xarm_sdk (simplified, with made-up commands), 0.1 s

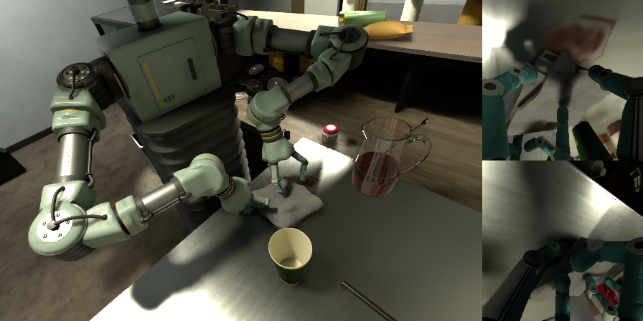R 384 -1 926, 0 43 -90, -9 90 43, 9, tips 0 1 146, 16 9 108, -16 9 109. L 401 127 946, 37 -1 -93, 49 85 18, 72, tips 0 45 146, 36 -24 146, -39 -22 147. Camera 769 -218 1519, -65 35 -68, 59 79 -15
right.set_servo_cartesian([384.1, -0.9, 925.7, 154.7, 2.2, -175.3])
right.set_gripper_position(54)
right.move_thumb(0.0, 0.7, 146.3)
right.move_index(16.2, 9.0, 108.1)
right.move_middle(-15.9, 9.0, 108.5)
left.set_servo_cartesian([401.1, 127.2, 946.2, 168.8, 18.9, 146.4])
left.set_gripper_position(432)
left.move_thumb(0.0, 44.8, 146.4)
left.move_index(35.9, -23.6, 146.2)
left.move_middle(-38.7, -22.4, 146.6)

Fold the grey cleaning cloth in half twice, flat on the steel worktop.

right.set_servo_cartesian([383.6, -1.0, 921.7, 155.1, 1.9, -175.3])
right.set_gripper_position(87)
right.move_thumb(0.0, -9.4, 151.5)
right.move_index(16.3, 9.1, 108.0)
right.move_middle(-16.1, 9.1, 108.5)
left.set_servo_cartesian([400.0, 135.1, 945.0, 168.3, 19.0, 145.8])
left.set_gripper_position(453)
left.move_thumb(0.0, 45.0, 146.4)
left.move_index(41.6, -22.5, 147.0)
left.move_middle(-38.5, -22.5, 146.6)
